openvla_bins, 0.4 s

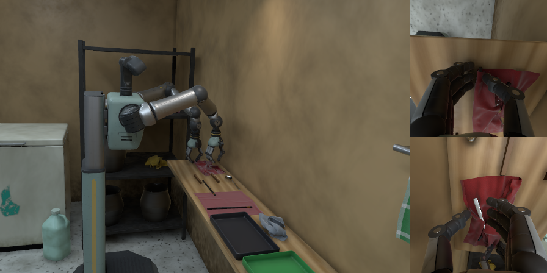R 63 138 2121, -1 97 24, -88 10 -46, 29, tips 0 -24 145, 23 23 147, 0 23 146, -23 23 147. L -72 153 2279, -5 97 23, 96 -1 27, 14, tips 0 16 144, 23 -16 146, 0 -16 146, -23 -16 146. Base. Camera 691, 6 -97 -23

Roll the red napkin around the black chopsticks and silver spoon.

128 128 128 128 128 128 59 128 128 128 128 128 128 128 128 128 128 128 128 131 128 129 128 128 128 0 128 119 124 128 134 126 128 133 126 128 133 126 128 128 128
